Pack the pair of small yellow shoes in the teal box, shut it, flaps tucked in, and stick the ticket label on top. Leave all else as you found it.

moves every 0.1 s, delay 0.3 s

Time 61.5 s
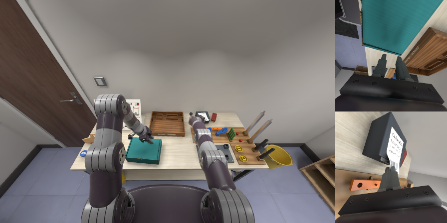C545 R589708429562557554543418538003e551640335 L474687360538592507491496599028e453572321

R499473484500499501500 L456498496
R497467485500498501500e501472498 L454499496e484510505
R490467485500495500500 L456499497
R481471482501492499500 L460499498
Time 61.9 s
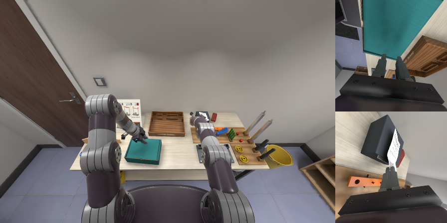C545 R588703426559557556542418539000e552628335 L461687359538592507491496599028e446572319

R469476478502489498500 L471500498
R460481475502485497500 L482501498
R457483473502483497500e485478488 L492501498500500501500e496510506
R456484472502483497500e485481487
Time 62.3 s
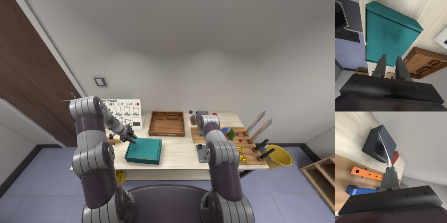C545 R582690420554556563537417542000e551610332 L442686359538592508491496599028e434573317

R456486472502483497500e485486487
R455488472502483497500e485488488 Le501507507
R454490472502483497500
R453492471502482497500
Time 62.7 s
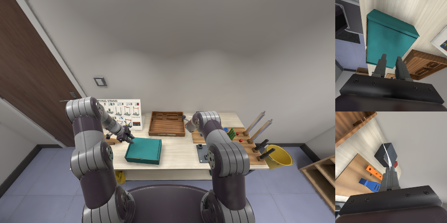C545 R563683409539552576522414547000e544596324 L439686359538592507491496600028e431574317

R453492471502482498500
R453492471503482498500
R453494471503482497500
R453496471502482497500
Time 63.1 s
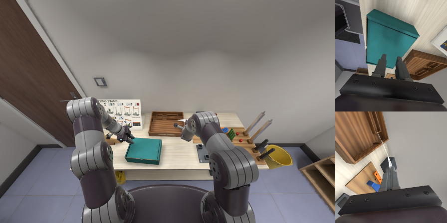C545 R542679397520548586505412548000e538589316 L439687359538592507491496600028e431574317

R452498470502482497500
R451499469502482497500
R452500469502482497500
R452500469503481498500
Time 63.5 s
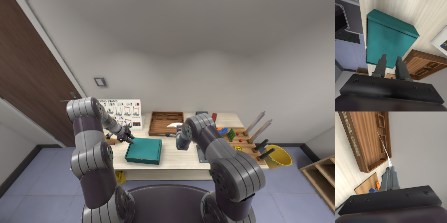C545 R522676384499544590489411544000e531585309 L439687359538592507491496600028e431574317

R452502468502481498500
R452504468502482497500
R452506468502482497500
R452507468502481498500
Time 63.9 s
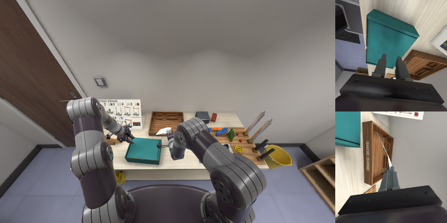C545 R501676371477542588474410536000e524585303 L439687359538592507491496600028e431574317

R454507469502482498500
R458507471502484498500
R469506477502487498500
R480504484501491499500
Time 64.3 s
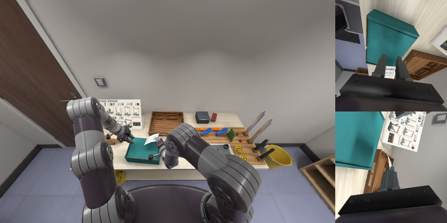C545 R480678357457541580462411524000e516587298 L439687359538592507491496600028e432574317

R490502491 L501500499
hold
hold
hold
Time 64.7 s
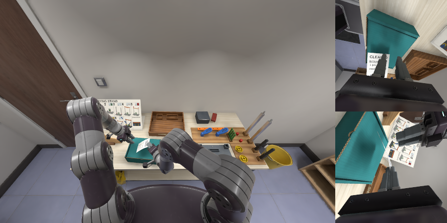C545 R468680349446540574456412516000e510590294 L439687359538592507491496600028e432574318

hold
hold
L502500499
hold
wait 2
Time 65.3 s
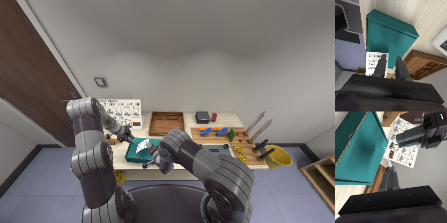C545 R468681349445540573456411516000e510590294 L439686359538592507491496600028e431574317

R499505501500500499500 L505502497
R496511503500500497500 L509504497
R494519506499501495500 L513506497
R494524507499501494500 L516508496
R498524504499500494500 L518509496
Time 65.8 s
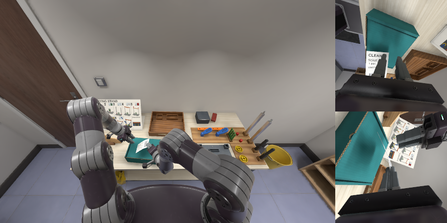C545 R468681350445541573456412516000e510590295 L440687359538592507491496600028e432574318

R503521501499499494500 L518509496
R506519499499499494500 L517510496
R507517497499499494500 L514513496501500500500
R507515497499499495500 L508517496502500500500
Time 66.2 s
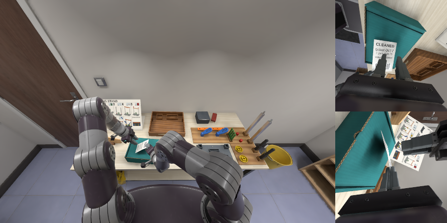C545 R465689353449545573450415517000e506597297 L445689359537592507491496600028e435575320

R506514498500500496500 L503519497504500500500
R505511498500500497500 L501516497
R503507498 L501513497502500500500
R502504498500500499500 L502514497502500500500
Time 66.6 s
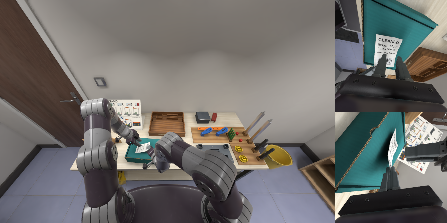C545 R467698353453551572441421517000e505601299 L451696358537592508491495599028e438579322

L502515498
R501501499 L501515498
L501514498499500500500
L501508499495500500500
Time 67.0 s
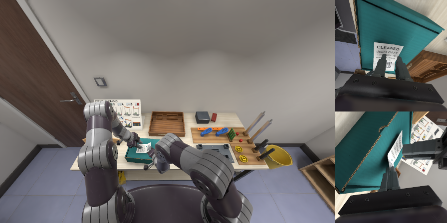C545 R469702353454552572439423517000e505604299 L452702358537592511491491599028e437584325

L501507499491500500500
L501506499493500500500
hold
hold
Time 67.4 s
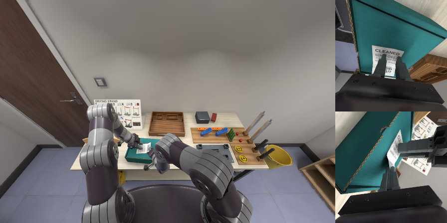C545 R469702353455553572438423517000e504604300 L452706358538592508491495599028e436588327

hold
R500499499500500501516
L501505498499499501500
hold
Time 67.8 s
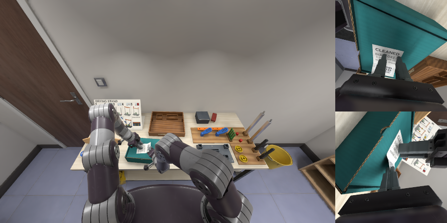C545 R469702353455553572438423517000e504604300 L451706359538592503491501600027e436589328

R503500497
R505498494 L500505497499500500500
R505495491 L500504498
R507492488 L500499498
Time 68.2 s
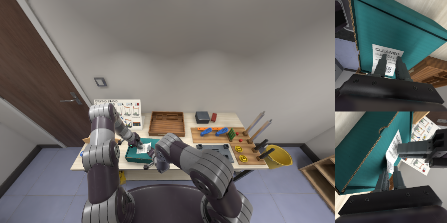C545 R468702353454553572439423517016e505604300 L451706359538592503491501600027e437589328

R511489485 L504494497
R519485484 L519494495
R527481485 L533498493
R532480488 L526505494
